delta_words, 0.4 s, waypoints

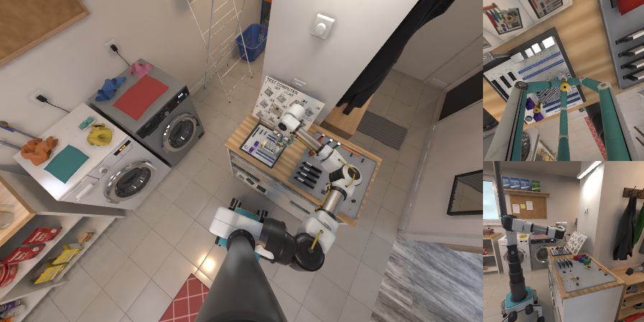R 260 948 488, 0 100 -4, 2 -4 -100, 14, tips 0 -10 199, 12 8 199, -13 8 199. Base. Camera 1061, 0 93 36, 100 0 0

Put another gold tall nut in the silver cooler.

R down 12 tipaway 0 close 14t500511496i482489492m515492494 B500500500
